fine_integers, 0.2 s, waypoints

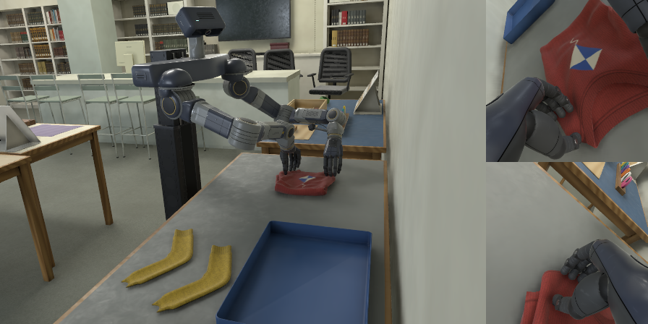R 348 151 22, 0 0 -100, -17 99 0, 32, tips 15 23 125, 21 70 126, 4 70 125, -13 71 121, -28 72 110. L 520 192 23, 0 0 -100, -17 99 0, 32, tips 15 -23 124, 21 -70 125, 4 -70 125, -13 -71 122, -28 -73 109. Base. Camera 946 -1291 599, -47 82 -32, 88 48 -5
34781,15062,2223,-2619,31299,-55,3177,1516,2335,12500,2090,7010,12556,409,7015,12519,-1270,7118,12114,-2786,7225,10962,52036,19197,2260,-2691,31283,8,3221,1503,-2305,12415,2134,-7044,12543,391,-7009,12542,-1270,-7069,12188,-2761,-7275,10884,0,0,0

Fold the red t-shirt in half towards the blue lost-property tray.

34792,15055,1957,-2615,31306,-37,3142,1516,2335,12400,2087,7016,12554,411,6996,12593,-1268,7124,12111,-2781,7243,10963,51934,19213,2079,-2683,31285,36,3214,1499,-2315,12416,2168,-7091,12516,374,-7090,12568,-1279,-7024,12186,-2753,-7281,10881,-3,12,0
